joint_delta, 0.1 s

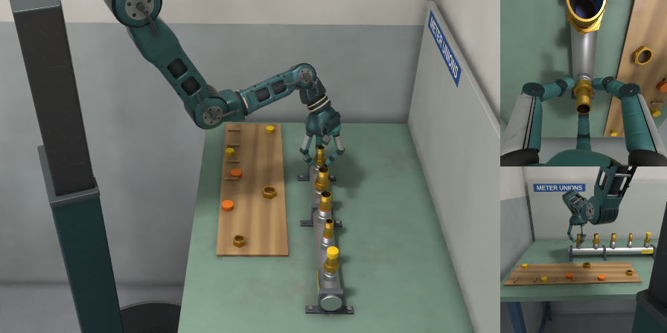R joints -4 20 82 -32 -79 -126, 536 -30 929, -1 0 -100, -62 78 1, 33, tips 0 -26 152, 21 12 152, -21 12 152. Torso joints 811. Base. Camera -158 -1288 1960, 29 75 -60, 93 -36 0

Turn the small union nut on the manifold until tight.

R538460560661611209503t500501500i500500500m499500501 B500500500
